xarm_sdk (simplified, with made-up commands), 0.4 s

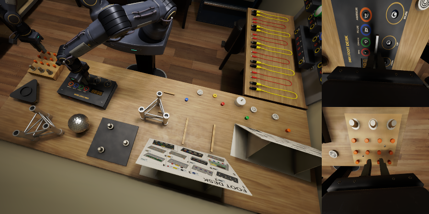R 312 -497 114, 0 0 -100, 10 -99 0, 23. L 429 -160 75, 0 0 -100, -100 5 0, 8. Base. Camera 806 370 858, -39 -7 -92, -26 97 3
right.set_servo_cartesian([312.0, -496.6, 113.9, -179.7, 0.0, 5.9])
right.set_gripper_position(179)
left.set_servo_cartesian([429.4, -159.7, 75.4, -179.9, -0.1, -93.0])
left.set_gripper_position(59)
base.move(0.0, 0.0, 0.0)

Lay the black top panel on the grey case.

right.set_servo_cartesian([311.9, -496.6, 113.9, -179.8, 0.0, 5.9])
left.set_servo_cartesian([429.5, -160.2, 67.2, -179.7, -0.1, -93.0])
left.set_gripper_position(0)
base.move(0.1, 0.1, 0.0)
